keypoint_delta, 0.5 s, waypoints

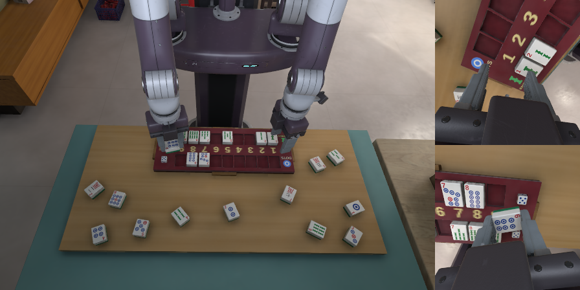R -109 618 416, -1 100 0, -96 -1 -28, 39. L 198 627 440, -1 100 -1, -28 1 96, 54. Base. Camera 710, 2 83 56, 100 -3 0

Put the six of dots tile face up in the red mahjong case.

R594506486453500502554501497 L632507481492500498514500506 B500500500
